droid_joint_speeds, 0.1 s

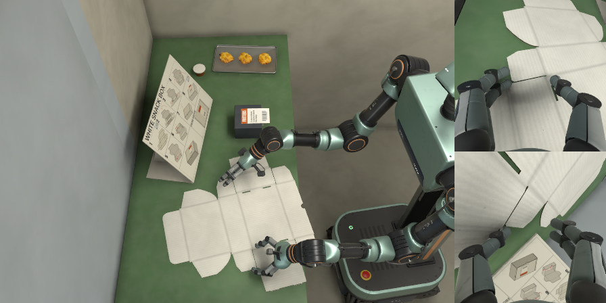R joints 23 -6 85 5 -60 -47, 703 -159 821, 73 17 -67, 42 66 63, 64, tips 0 -41 145, 12 40 147, -12 40 147. L joints 14 -1 96 17 -65 80, 645 167 810, 69 -28 -66, -22 -96 17, 65, tips 0 42 145, 12 -41 147, -12 -39 147. Torso joints 641. Base. Camera 743 750 2368, -3 -55 -83, -99 14 -6

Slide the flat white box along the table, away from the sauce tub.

[-0.25, -0.02, 0.38, -0.01, -0.14, -0.02, 0.43, 0.000, 0.000, 0.000, 0.000, 0.000, 0.000, 0.000, 0.000, 0.000, -0.15, 0.04, 0.16, 0.13, -0.04, -0.10, 0.47, 0.000, 0.000, 0.000, 0.000, 0.000, 0.000, 0.000, -0.014, -0.005, 0.000, 0.000, 0.000, 0.00]
